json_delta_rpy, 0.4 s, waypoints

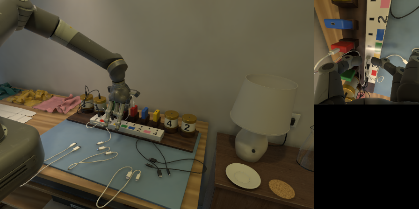R 710 44 124, 22 2 -98, -98 -1 -22, 22, tips 0 -24 158, 30 124 158, 0 21 160, -30 125 157. Base. Camera -74 -423 627, 84 30 -45, 35 -93 4

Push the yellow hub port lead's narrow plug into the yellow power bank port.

{"arm": {"position": {"x": -15.8, "y": 4.3, "z": 62.7}, "rotation": {"roll": 1.8, "pitch": 1.7, "yaw": -4.5}, "grip": 0.13, "thumb": {"thumb_x": 0.0, "thumb_y": 1.8, "thumb_z": 0.0}, "index": {"index_x": 0.0, "index_y": 0.6, "index_z": -0.4}, "middle": {"middle_x": 0.0, "middle_y": -0.8, "middle_z": 0.0}, "ring": {"ring_x": 0.0, "ring_y": 0.1, "ring_z": -0.1}}}
